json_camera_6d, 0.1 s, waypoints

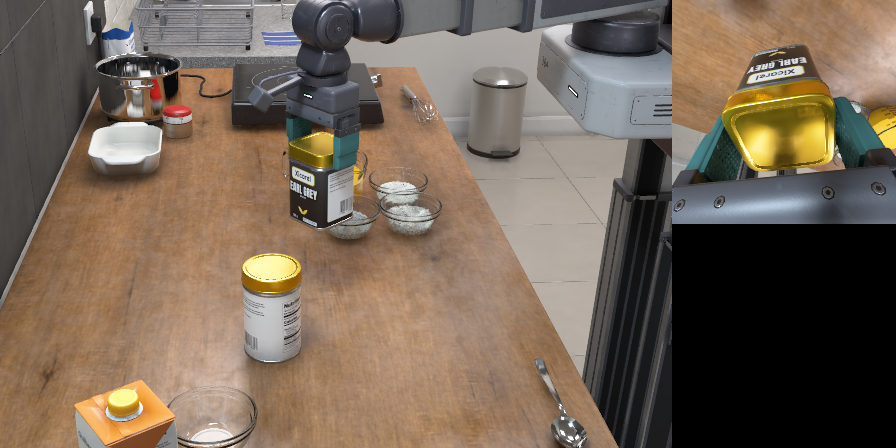R -20 -106 1338, -2 89 45, -70 -33 63, 81. Camera 738, 2 -90 -44
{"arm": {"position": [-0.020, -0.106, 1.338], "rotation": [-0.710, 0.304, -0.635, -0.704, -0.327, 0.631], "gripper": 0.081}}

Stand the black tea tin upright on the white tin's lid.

{"arm": {"position": [-0.020, -0.114, 1.335], "rotation": [-0.714, 0.303, -0.631, -0.700, -0.329, 0.634], "gripper": 0.071}}
